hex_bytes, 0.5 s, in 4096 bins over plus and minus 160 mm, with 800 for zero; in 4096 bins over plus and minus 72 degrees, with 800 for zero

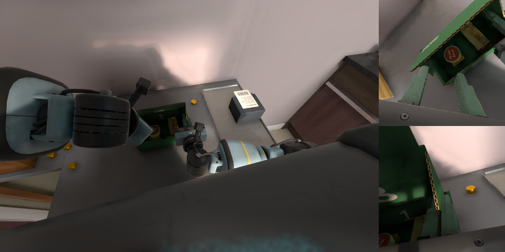R -17 457 357, -20 13 97, 98 4 20, 2. L -150 335 247, -11 80 59, 72 47 -51, 41. Base. Head -14 56. Camera 1355, 0 82 57, 100 0 0

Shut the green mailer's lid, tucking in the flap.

800800800800800800FFFBCB5BA7FA7A17A5B7F756800800800800800
